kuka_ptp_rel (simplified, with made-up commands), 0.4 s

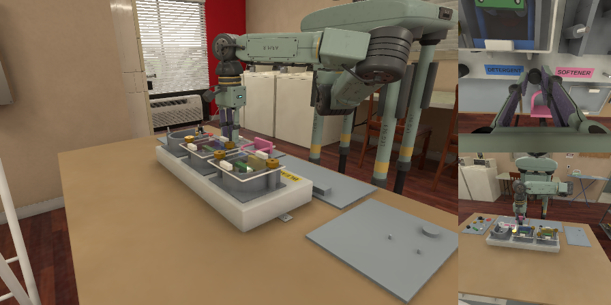R joints -51 112 75 116 64 93 -67, 621 -86 90, 0 0 -100, -3 -100 0, 24. Torso joints 588. Base. Camera 1073 500 309, -56 -75 -34, -79 61 -3

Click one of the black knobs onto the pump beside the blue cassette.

PTP_REL {A1 -0.03, A2 -0.58, A3 0.96, A4 0.76, A5 0.91, A6 -0.80, A7 -0.28}
GRIP(16.1)
